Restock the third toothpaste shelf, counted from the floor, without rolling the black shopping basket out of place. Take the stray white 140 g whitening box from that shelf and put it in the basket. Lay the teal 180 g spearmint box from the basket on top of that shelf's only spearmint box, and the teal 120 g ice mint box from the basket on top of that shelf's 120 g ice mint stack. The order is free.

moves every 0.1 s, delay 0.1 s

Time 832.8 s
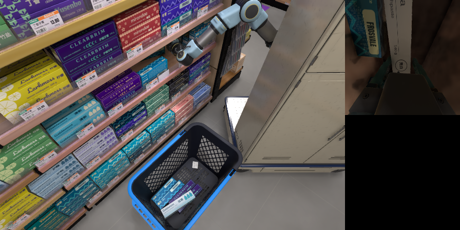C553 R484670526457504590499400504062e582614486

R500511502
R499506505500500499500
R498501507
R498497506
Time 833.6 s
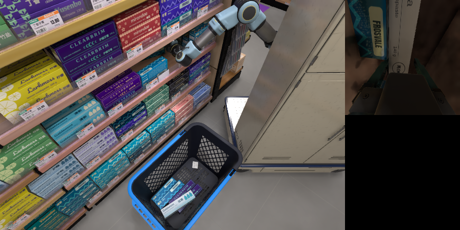C553 R483673528457505590497400504066e580616487

hold
hold
hold
R500498500
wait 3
R501499500500500500479
hold
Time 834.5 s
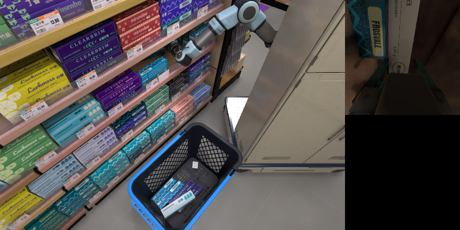C553 R483673528457505590497400504066e580616487

hold
hold
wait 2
R500499500500500501496
Re500501504
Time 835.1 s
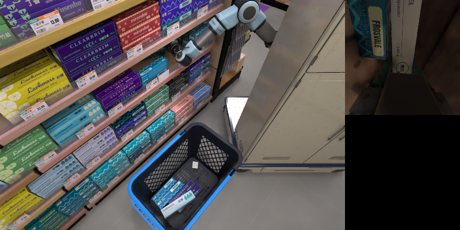C553 R483673528457505590497400504049e580616487

hold
hold
hold
hold
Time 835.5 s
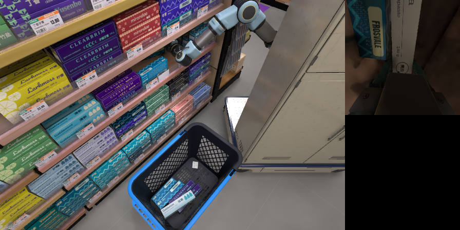C553 R483673528457505590497400504049e580617488

hold
R501490500500500501500
R501484500500500502500
R500487500
R500495501
